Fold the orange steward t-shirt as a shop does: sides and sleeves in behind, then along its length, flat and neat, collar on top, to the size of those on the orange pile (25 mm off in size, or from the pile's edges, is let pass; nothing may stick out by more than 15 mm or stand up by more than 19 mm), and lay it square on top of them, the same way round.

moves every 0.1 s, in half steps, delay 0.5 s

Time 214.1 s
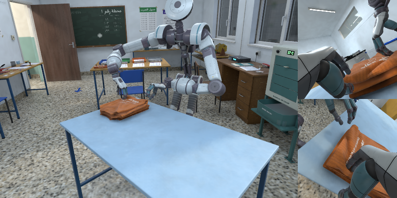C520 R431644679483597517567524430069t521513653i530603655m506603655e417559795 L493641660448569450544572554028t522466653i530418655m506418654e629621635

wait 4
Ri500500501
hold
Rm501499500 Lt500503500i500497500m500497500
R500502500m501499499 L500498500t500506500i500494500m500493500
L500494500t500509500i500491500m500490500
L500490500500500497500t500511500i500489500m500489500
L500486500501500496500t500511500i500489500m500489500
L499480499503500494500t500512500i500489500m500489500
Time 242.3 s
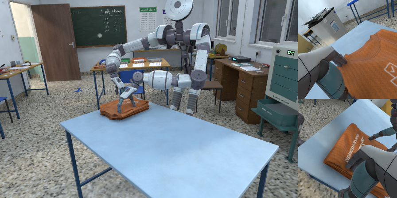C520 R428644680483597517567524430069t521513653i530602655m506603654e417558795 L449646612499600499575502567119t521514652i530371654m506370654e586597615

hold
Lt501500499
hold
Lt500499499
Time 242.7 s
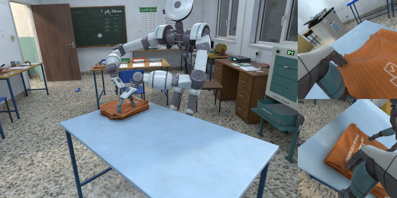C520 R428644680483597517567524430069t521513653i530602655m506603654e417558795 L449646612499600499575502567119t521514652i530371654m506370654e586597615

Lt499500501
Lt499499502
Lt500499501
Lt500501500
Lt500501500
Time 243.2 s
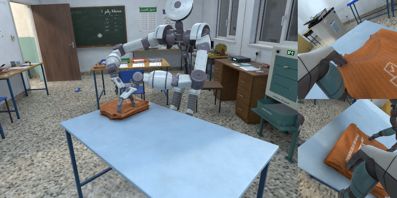C520 R428644680483597517567524430069t521513653i530602655m506603654e417558795 L450646612499600499575502567119t522513651i530371654m506370654e587597615

hold
hold
hold
Lt500501500
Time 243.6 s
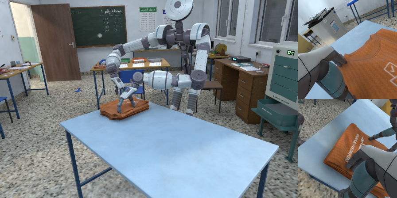C520 R428644680483597517567524430069t521513653i530602655m506603654e417558795 L449646612499600499575502567119t521513652i530371654m506370654e587597615

R500502500 L500502500
L500504500
hold
R500502500 L500504500
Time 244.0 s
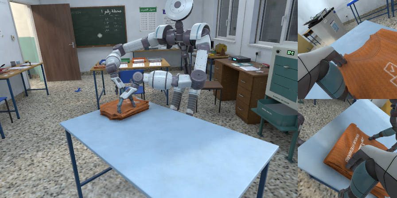C520 R428644680483597517567524430069t521513653i530602655m506603654e417558795 L449646612499600499575502567119t521514652i530371654m506370654e587597615

hold
L501504499
L501504499t501499500
hold
L503504497
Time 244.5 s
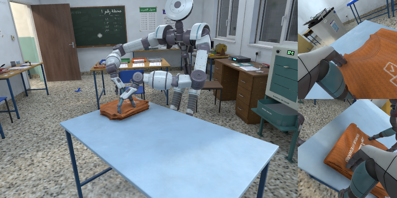C520 R428644680483597517567524430069t521513653i530602655m506603654e417558795 L449646612499600499575502567119t521514652i530371654m506370654e587597615

Ri500500499
L503504494
L504504493t499500500
L505504491i500499500
Ri500500501m500499501 L507504493
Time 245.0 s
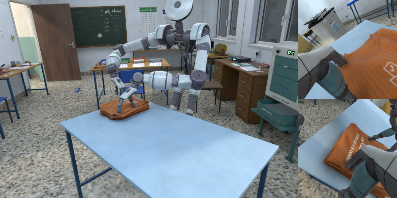C520 R428644680483597517567524430069t521513653i530602655m506603654e417558795 L450647612498600499575502567119t522514652i530371654m506370654e587598616

L507504493t498500500
L508504491t498500499
L507504490t498502499
L507504490t499503498
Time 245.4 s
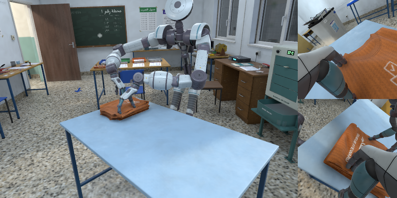C520 R428644680483597517567524430069t521513653i530602654m506603654e417558795 L450647611498600499575502566119t523514652i530370654m506370654e588598615

L507504493t499504498m499501501
L506504494
Ri500500499m500500499
Lm498501500
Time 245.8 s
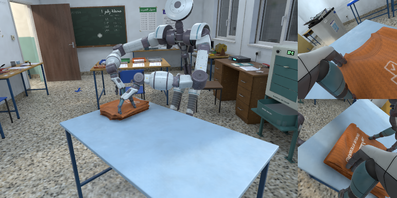C520 R428644680483597517567524430068t521513653i530602655m506602655e417558795 L451647610498600499575502566119t521514651i530370653m506369654e589597615

Lt501497502m498501500
Lt501496503
Rm500501500
Lt501497501
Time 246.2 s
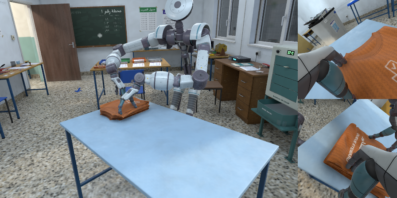C520 R428644680483597517567524430068t521513653i530602654m506602654e417558795 L452647609498600499575502566119t520518649i530370653m506369655e590597615

Ri500500501
Lt501497501
hold
hold
Lt500499500
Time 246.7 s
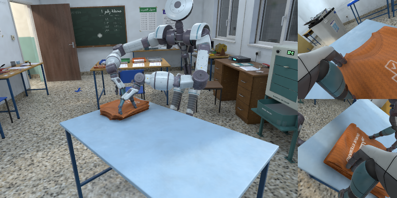C520 R428644680483597517567524430069t521513653i530602654m506603654e417558795 L452647609498600499575502566119t521515651i530370653m506370655e590597615

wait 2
Lt500501499
Ri501500499 Lt499503498
L503502497t499504498m498501500
L503502497503500497500t499504498
Lt500502500
Ri499500501 L501500496503498494500t500498502
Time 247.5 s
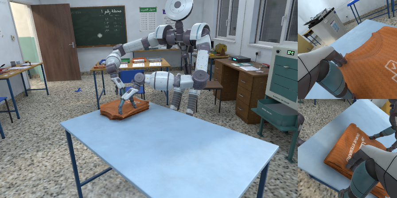C520 R428644680483597517567524430069t521513653i530602655m506603654e417558795 L452647609498600499575502566119t522514651i530370653m506370655e590597615

L500500497504498493500t501497502m499501500
L499498496507498493500
L500500497508500491500
L500500497508500491500
L500502497507500493500
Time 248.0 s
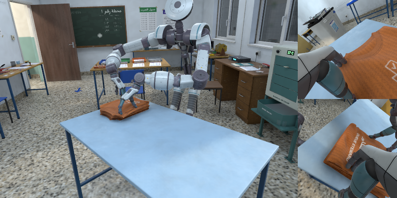C520 R428644680483597517567524430069t521513653i530602655m506603654e417558795 L452647608500600500575500566119t521516651i530370653m505370654e589597614

L499504499506498494500t500499501i500501500m500502501
hold
L499504501
L499504501
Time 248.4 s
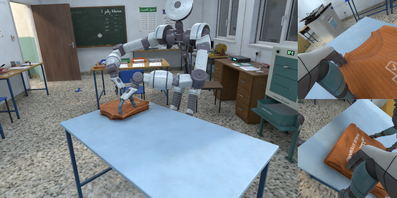C520 R428644680483597517567524430069t521513653i529602655m506603654e417558795 L452646608504600504575495566119t522515651i530370653m505369654e587595614

Ri501500499 L497504503
L496504504
L494504506
Ri500501500 L494504506m500501501
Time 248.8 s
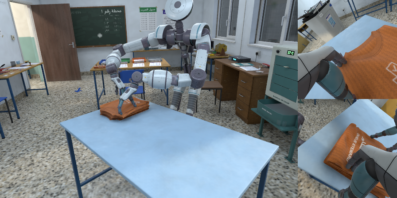C520 R428644680483597517567524430069t521513653i529602655m506603654e417558795 L452646608505600505575493566119t522513652i530370653m506370654e585595614

L495502509i500501500
L495502509i500502501m501500501
L493504510i500503501m502500501
L492504509i500500501
